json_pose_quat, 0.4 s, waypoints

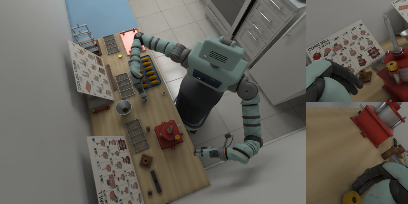R 406 -320 13, 0 0 -100, 59 81 0, 40, tips 13 13 104, 18 65 105, 3 65 106. L 549 160 182, -5 -42 -91, -75 62 -25, 32, tips 13 -17 105, 18 -62 105, 3 -61 105. Base. Camera 743 21 1047, -31 -24 -92, -55 83 -3
{"right": {"position": [0.406, -0.320, 0.013], "rotation": [0.001, -0.310, -0.951, -0.001], "gripper": 0.040, "thumb": [0.013, 0.013, 0.104], "index": [0.018, 0.065, 0.105], "middle": [0.003, 0.065, 0.106]}, "left": {"position": [0.549, 0.160, 0.182], "rotation": [0.108, 0.395, -0.893, 0.185], "gripper": 0.032, "thumb": [0.013, -0.017, 0.105], "index": [0.018, -0.062, 0.105], "middle": [0.003, -0.061, 0.105]}, "base": [0.000, 0.000, 0.000]}

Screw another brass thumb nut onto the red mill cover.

{"right": {"position": [0.406, -0.320, 0.014], "gripper": 0.029, "thumb": [0.013, 0.018, 0.104], "index": [0.018, 0.060, 0.105], "middle": [0.003, 0.059, 0.106]}}
